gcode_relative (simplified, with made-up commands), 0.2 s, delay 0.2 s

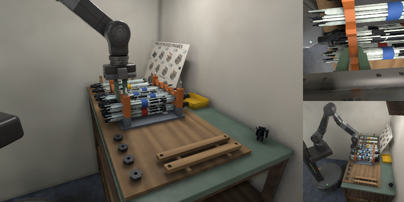R 378 -403 118, 1 0 -100, 72 -70 0, 17. Base. Camera -151 -734 343, 87 34 -37, 37 -93 1

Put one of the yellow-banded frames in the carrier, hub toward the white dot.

G91 G1 X0.7 Y0.0 Z7.9 A0.0 B0.0 C0.0 S28.3
